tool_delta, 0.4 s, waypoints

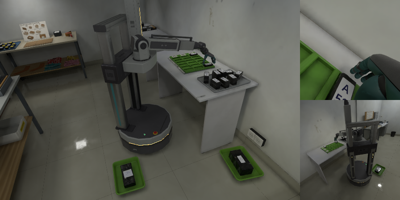R 551 809 1783, 0 100 1, 97 0 26, 93, tips 15 -9 122, 21 101 120, 4 102 123, -13 100 119, -29 94 102. Base. Camera 1587, -4 57 82, 100 8 0

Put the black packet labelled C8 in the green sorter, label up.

R422498471500500547500t500502500i500500500m500501500r500503500l500505497 B500500500
